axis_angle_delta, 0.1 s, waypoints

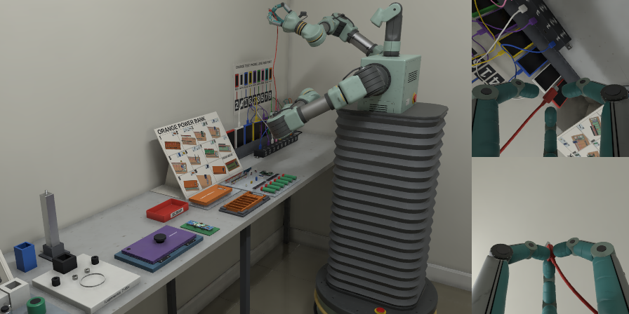R 561 32 704, 91 0 42, 42 0 -91, 10, tips 0 -9 132, 14 5 132, -13 6 132. L 524 28 193, 77 -16 -61, -58 19 -79, 36, tips 0 26 133, 22 -13 133, -23 -13 133. Base. Camera -471 1924 679, 52 -80 -29, -84 -54 0

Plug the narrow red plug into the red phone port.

right position: 0.0 0.1 0.0; rotation: 0.90 0.06 0.42 0.4; gripper: 0.0; thumb: 0.0 1.1 -0.7; index: -2.4 -1.2 -2.2; middle: 2.4 -1.2 -2.3
left position: 0.3 0.0 -0.2; rotation: -0.38 0.87 -0.31 3.3; gripper: 3.5; thumb: 0.0 -0.2 -0.1; index: -0.1 0.1 -0.1; middle: 0.2 0.1 -0.1
base: 0.0 0.0 0.0
